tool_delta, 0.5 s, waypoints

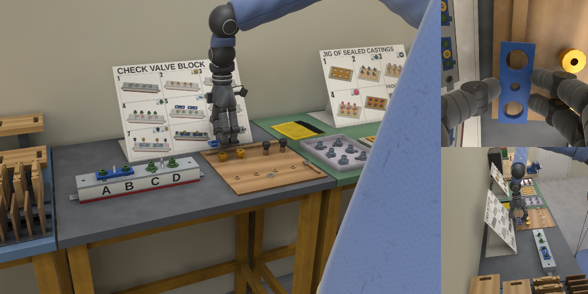R 8 468 1156, 1 100 -3, 39 -3 -92, 29, tips 0 -26 176, 15 25 178, -15 25 178. Camera 520, 0 39 92, 100 0 0

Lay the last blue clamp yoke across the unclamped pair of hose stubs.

R427537448500500500485t500516494i500487496m500487496
